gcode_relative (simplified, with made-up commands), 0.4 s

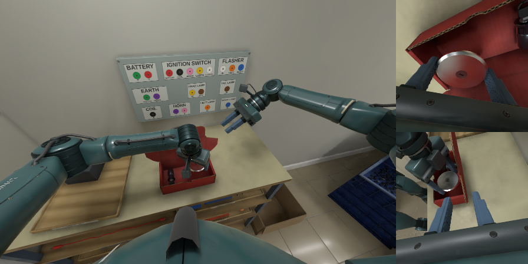R 525 -150 208, -13 75 -64, 99 17 0, 34. L 448 -24 79, 23 -12 -97, 48 88 1, 79. Base. Camera 113 -6 553, 75 -6 -66, -7 -100 0

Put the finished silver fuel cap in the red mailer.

T2 G91 G1 X3.0 Y1.2 Z-45.7 A0.0 B0.0 C0.0 S69.7
